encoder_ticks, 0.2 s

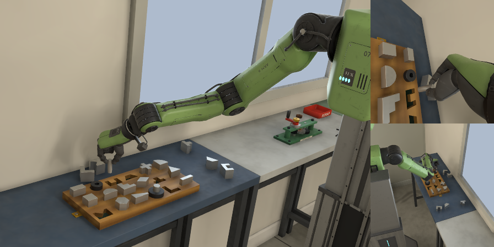R joints 4 41 79 -67 35, 436 -565 112, -25 -32 -91, 77 -64 1, 1, tips 15 36 124, 16 60 125, 6 45 63, -10 43 56. Torso joints 897. Camera 1145 558 786, -62 -69 -37, -77 63 12
2098,2513,2948,1281,2441,1,15,36,124,16,60,125,6,45,63,-10,43,56,897

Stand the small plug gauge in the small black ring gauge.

2168,2489,2878,1326,2367,0,16,47,121,17,49,121,6,45,63,-10,42,57,897
